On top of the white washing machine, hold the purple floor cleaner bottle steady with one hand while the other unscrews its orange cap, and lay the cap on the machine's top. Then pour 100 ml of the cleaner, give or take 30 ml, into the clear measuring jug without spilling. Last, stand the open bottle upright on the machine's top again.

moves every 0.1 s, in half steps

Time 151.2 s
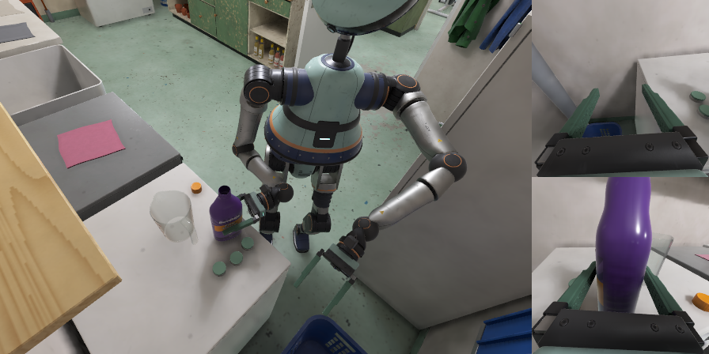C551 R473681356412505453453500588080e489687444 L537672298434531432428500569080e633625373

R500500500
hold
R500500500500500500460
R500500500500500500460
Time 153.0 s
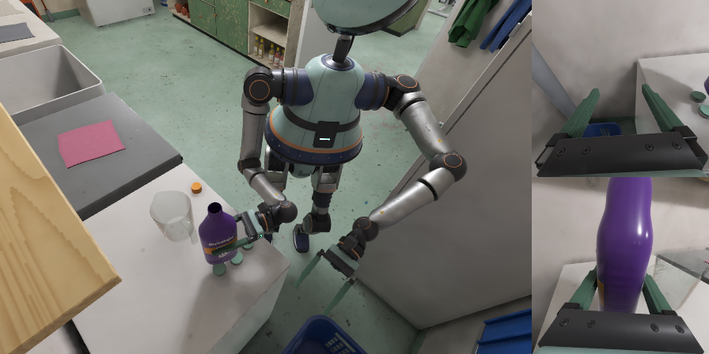C551 R469667329409505459460505591061e497683417 L537672298434531432428500569080e633625373

R419494435465504486500
R415494455459504484500
R424490472457504482500
R444480489456502481500
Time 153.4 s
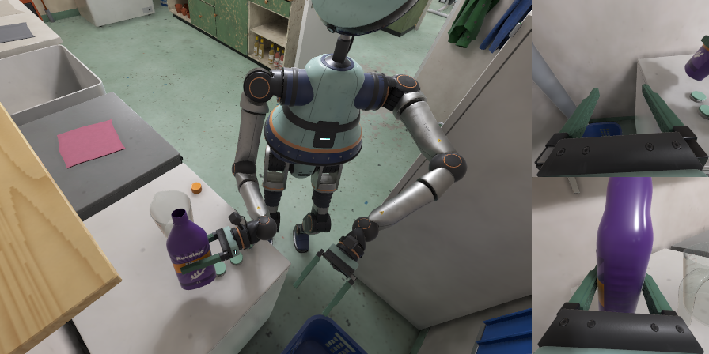C551 R452666318408505461465536587061e491680409 L537672298434531432428500569080e633625373

R463472500455500483500
R478468513453502484500
R487472518455502483500
R493480520455500483500
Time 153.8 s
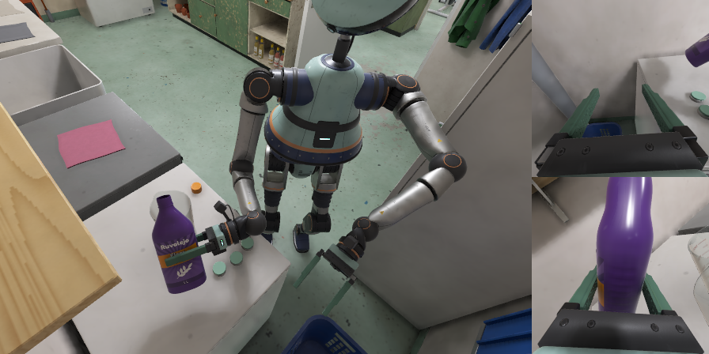C551 R447661320409504460472567569061e490680411 L537672298434531432428500569080e633625373

R493488520456500484500
R494494516460502485500
R496498515466502487500
R497498510475500489500
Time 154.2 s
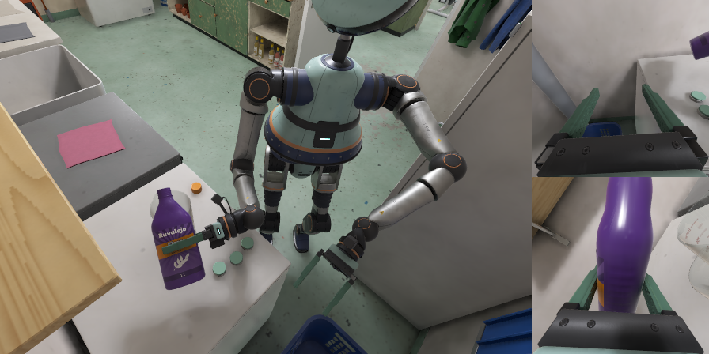C551 R445660323409502459481587546061e490682415 L537672298434531432428500569080e633625373

R498500509484500494500
R499500504491500498500
hold
R500496500498500499500
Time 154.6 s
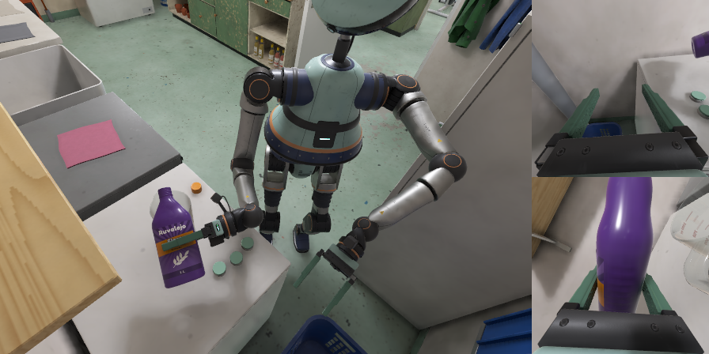C551 R445660324409501458483590539061e490682416 L537672298434531432428500569080e633625373

hold
hold
R502496501496500499500
R501496498494500498500
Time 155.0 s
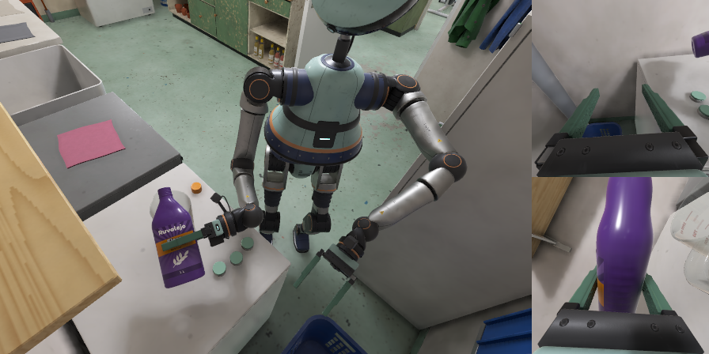C551 R445660324409502459484591538061e490682416 L537672298434531432428500569080e633625373

R501496498491500495500
R501494498487500494500
R503494497484500494500
R503494497481500492500
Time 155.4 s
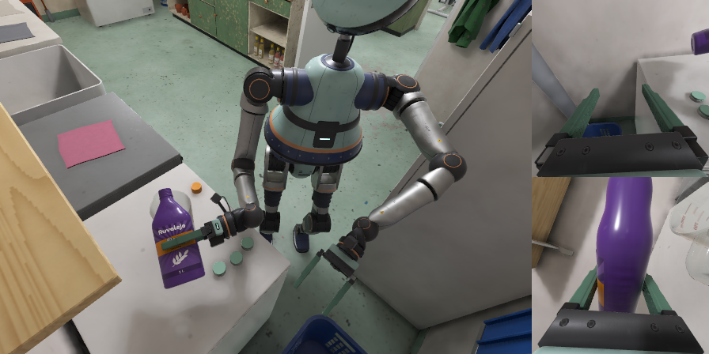C551 R445660323409501458487594531061e491682415 L537672298434531432428500569080e633625373

R503494497478500492500
R503492497478502492500e498498496
R503494497479502490500
R501492498481500492500
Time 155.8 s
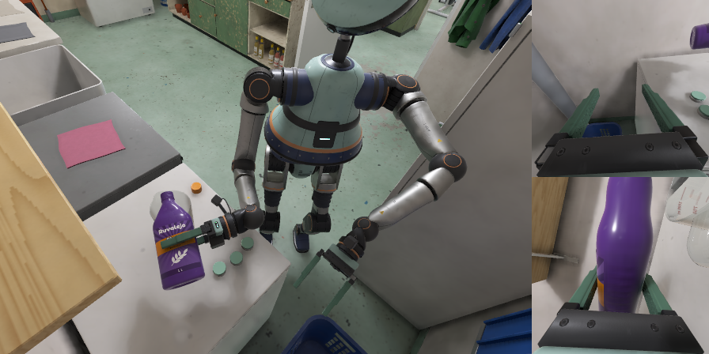C551 R445659323409501459494599515061e491682414 L537672298434531432428500569080e633625373

R502494501484500494500
R502494501488500495500
R500494500491500498500
R500494500494500498500
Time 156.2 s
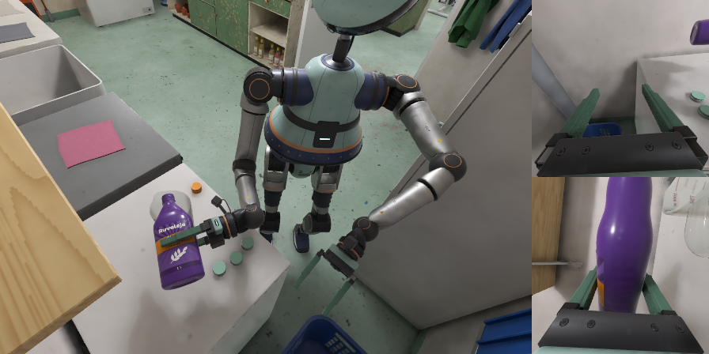C551 R445658322409500459498600506061e492682414 L537672298434531432428500569080e633625373

hold
hold
hold
hold
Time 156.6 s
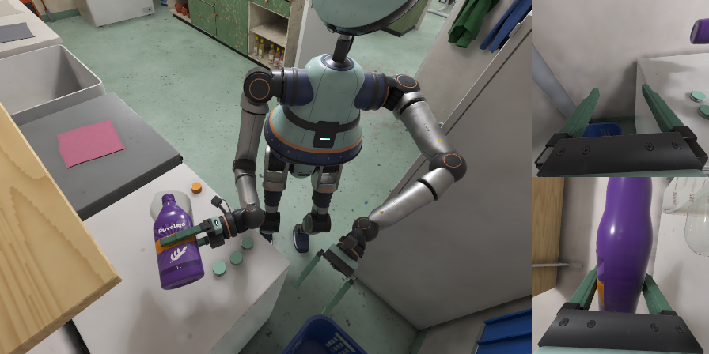C551 R445658322409501459499600505061e492682414 L537672298434531432428500569080e633625373

hold
hold
hold
hold
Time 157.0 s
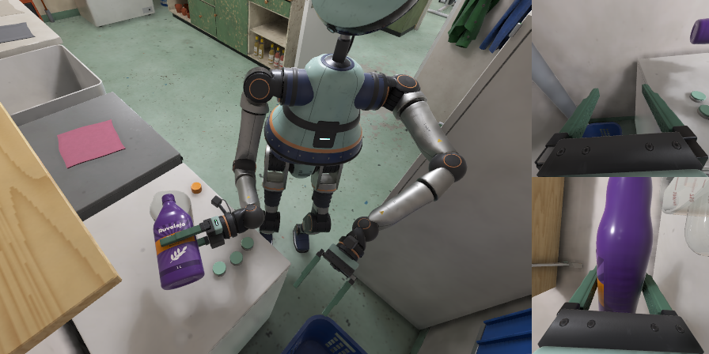C551 R445658322409501459499600505061e492682414 L537672298434531432428500569080e633625373

hold
R500488500493500499500
R500480503487500497500
R500484503490500497500
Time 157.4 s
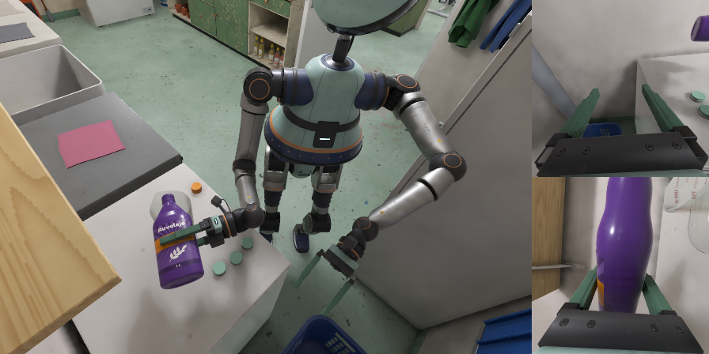C551 R445656323409500458500600500061e492682414 L537672298434531432428500569080e633625373

hold
hold
hold
hold
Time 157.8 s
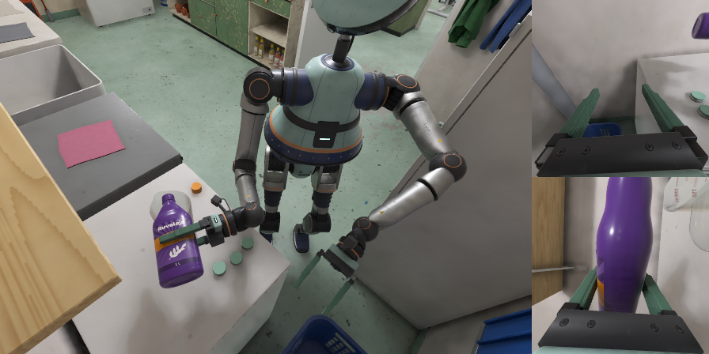C551 R445656323409500458501600498061e492682414 L537672298434531432428500569080e633625373

hold
hold
hold
R500492500498500499500
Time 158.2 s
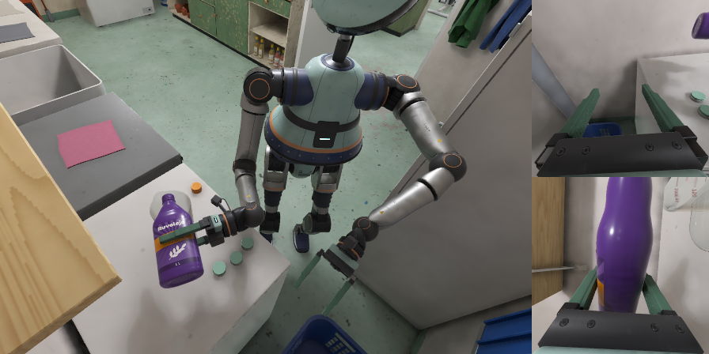C551 R445656323409500458501600498061e492682414 L537672298434531432428500569080e633625373

R500490500497500497500
R502490501496500499500
hold
hold
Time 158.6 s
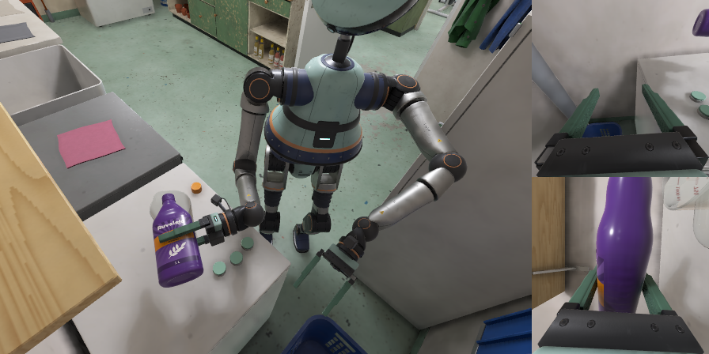C551 R445655323409500458501600496061e492682414 L537672298434531432428500569080e633625373

hold
hold
hold
hold
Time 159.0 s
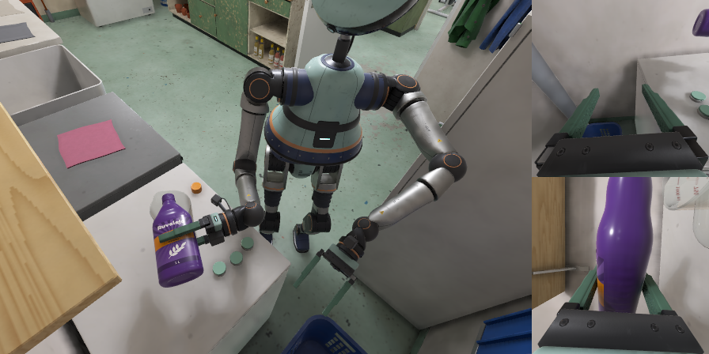C551 R445655323409500458501600496061e492682414 L537672298434531432428500569080e633625373

hold
hold
hold
hold
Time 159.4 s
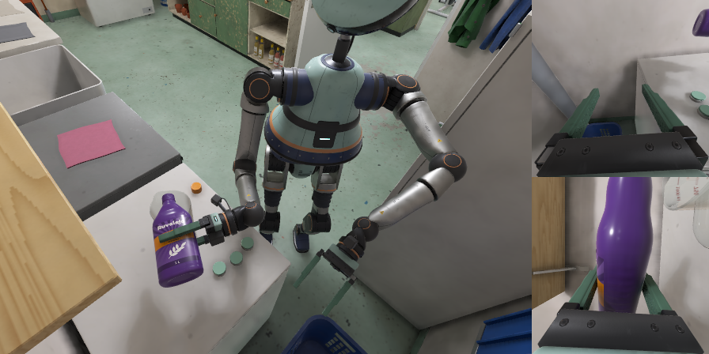C551 R445655323409500458501600496061e492682414 L537672298434531432428500569080e633625373

hold
hold
hold
hold
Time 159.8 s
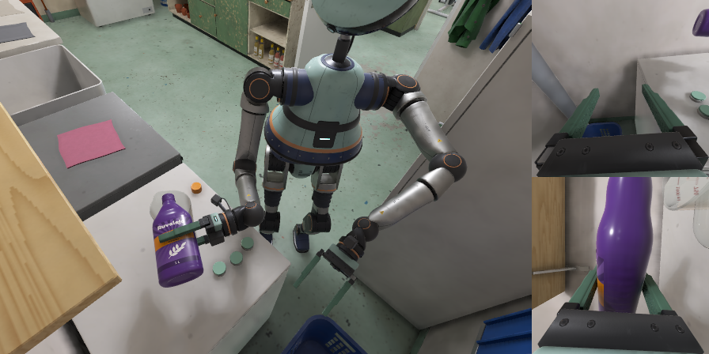C551 R445655323409500458501600496061e492682414 L537672298434531432428500569080e633625373

hold
hold
hold
R499496502498500499500
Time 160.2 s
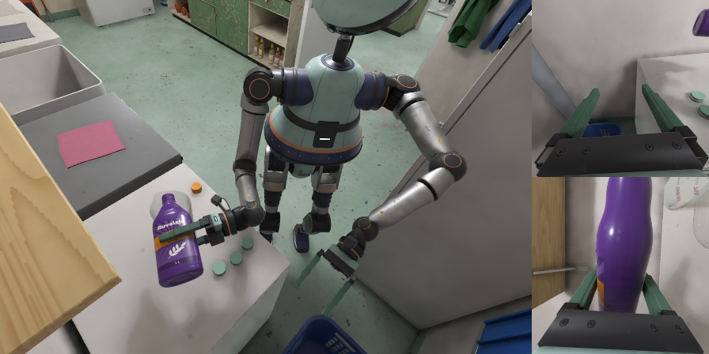C551 R445655323409500458501600496061e492682414 L537672298434531432428500569080e633625373

hold
R502496501
hold
hold
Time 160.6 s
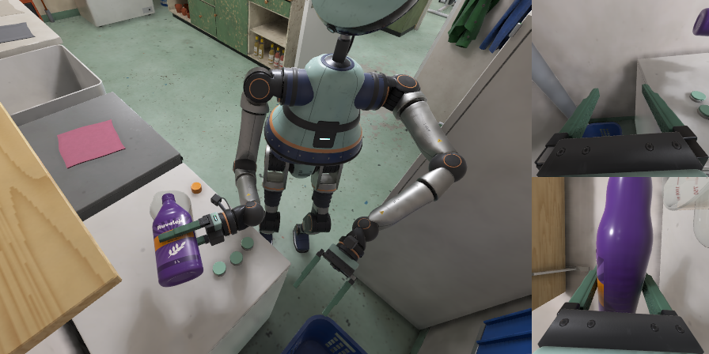C551 R445655323409500458502600495061e493682414 L537672298434531432428500569080e633625373

hold
hold
hold
hold
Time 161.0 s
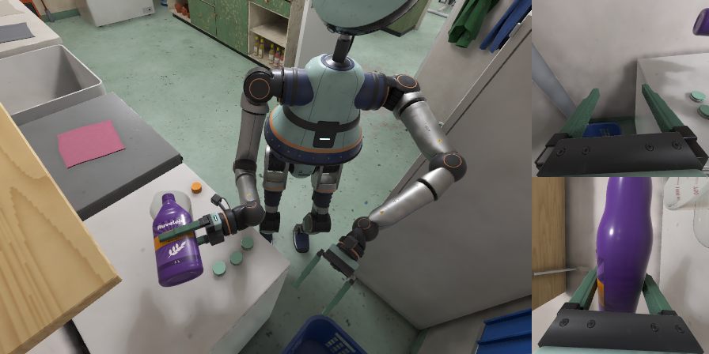C551 R445654323409500458502600495061e493682414 L537672298434531432428500569080e633625373

hold
R500504500509500505500
R500510500519500508500
R500514500531500513500
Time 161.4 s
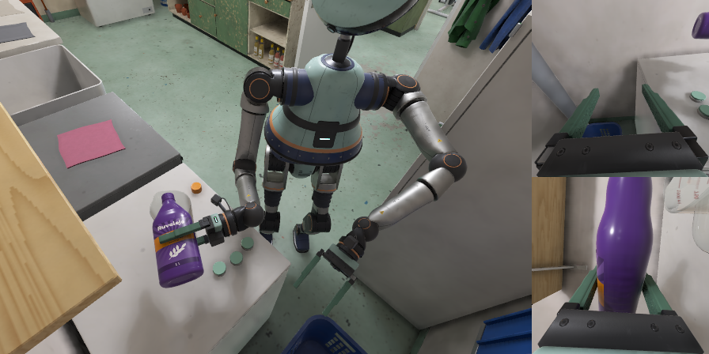C551 R445656323409500459499600502061e492682414 L537672298434531432428500569080e633625373

R502516504541498516500
R500510506545498517500
R498504506547500519500
R500502500547500519500
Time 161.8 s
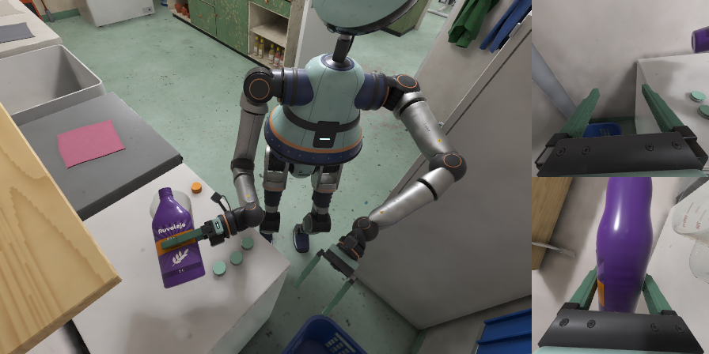C551 R445659324409502458486593535061e490682415 L537672298434531432428500569080e633625373

R503504490547500519500
R510508479547500519500
R512514471547500519500
R514520468547498519500
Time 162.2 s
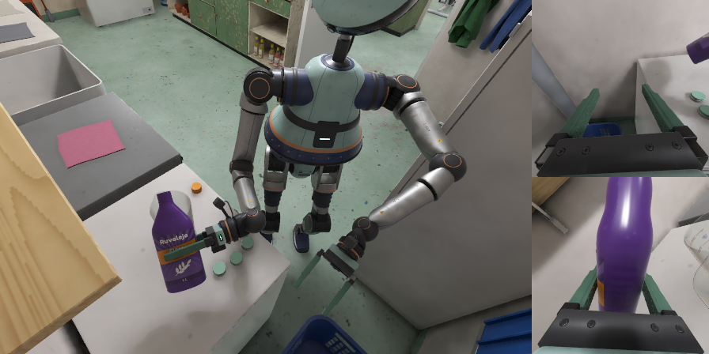C551 R447661319408503460474571565061e490680411 L537672298434531432428500569080e633625373

R513526469547498519500
R511534475548498517500
R505536478548498517500
R491530479547498519500
